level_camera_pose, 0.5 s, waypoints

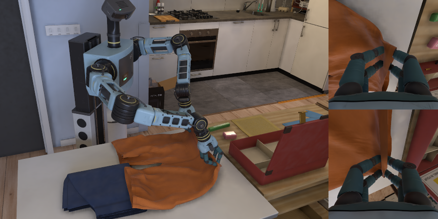R 257 805 1045, 43 90 3, 85 -42 33, 0, tips 20 -9 130, 19 6 129, -19 6 129, -19 -8 130. L 165 807 1310, 21 98 -5, 92 -18 35, 0, tips 19 8 128, 19 -4 128, -19 -5 129, -19 6 129. Base. Camera 1677, 2 47 88, 100 -4 0
R564701511543590503585458533000t500500500i500500500m500500500r500500500 L541702578521598495592482535000t500500500i500500500m500500500r500500500 B500500500

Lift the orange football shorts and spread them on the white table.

R571711514548588501582455535000t499526483i500464471m500464472r500538470 L548711580521598497592482536000t499478487i500531476m500533474r500467474
